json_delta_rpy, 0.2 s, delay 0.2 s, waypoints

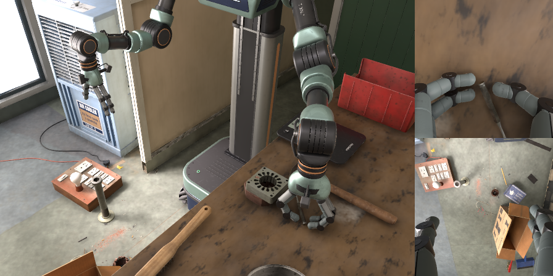R 544 -237 806, 0 0 -100, 0 100 0, 126, tips 0 -75 146, 12 74 147, -12 74 147. L 565 629 854, 12 11 -99, 32 -94 -7, 21, tips 0 20 129, 12 -19 130, -12 -19 130. Camera 1131 843 1562, -58 -53 -62, -67 74 -1

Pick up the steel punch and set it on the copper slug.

{"right": {"position": {"x": -0.2, "y": 0.1, "z": 0.1}, "rotation": {"roll": 0.1, "pitch": -0.1, "yaw": 0.0}}, "left": {"position": {"x": -0.2, "y": -0.5, "z": -1.0}, "rotation": {"roll": 0.1, "pitch": -0.1, "yaw": 0.0}, "grip": 0.08, "thumb": {"thumb_x": 0.0, "thumb_y": -6.0, "thumb_z": 0.0}, "index": {"index_x": 0.0, "index_y": 5.0, "index_z": 0.0}, "middle": {"middle_x": 0.0, "middle_y": 5.0, "middle_z": 0.0}}}
